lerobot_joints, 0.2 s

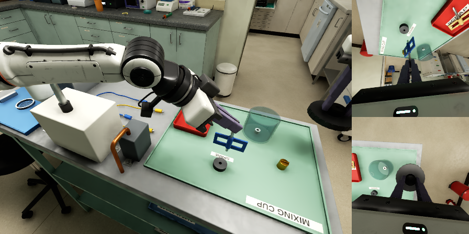R joints 108 44 -98 67 100 -99 -138, 557 -345 178, 0 0 -100, -33 -94 0, 35. L joints 96 33 -91 113 85 -43 14, 458 -78 170, 25 -70 -67, 94 34 0, 7. Torso joints 370. Camera 152 13 464, 72 12 -68, 16 -99 0
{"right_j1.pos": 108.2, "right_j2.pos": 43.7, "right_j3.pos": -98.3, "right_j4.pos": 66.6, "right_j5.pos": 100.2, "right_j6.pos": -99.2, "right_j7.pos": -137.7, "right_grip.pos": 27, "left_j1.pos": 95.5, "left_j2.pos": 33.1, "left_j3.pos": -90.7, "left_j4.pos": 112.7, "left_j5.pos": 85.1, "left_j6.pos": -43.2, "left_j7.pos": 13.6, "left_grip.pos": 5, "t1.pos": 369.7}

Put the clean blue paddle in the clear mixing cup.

{"right_j1.pos": 108.1, "right_j2.pos": 43.6, "right_j3.pos": -98.2, "right_j4.pos": 66.5, "right_j5.pos": 100.2, "right_j6.pos": -99.2, "right_j7.pos": -137.8, "right_grip.pos": 19, "left_j1.pos": 96.9, "left_j2.pos": 26.3, "left_j3.pos": -87.3, "left_j4.pos": 101.4, "left_j5.pos": 93.1, "left_j6.pos": -46.6, "left_j7.pos": 5.4, "left_grip.pos": 0, "t1.pos": 369.9}
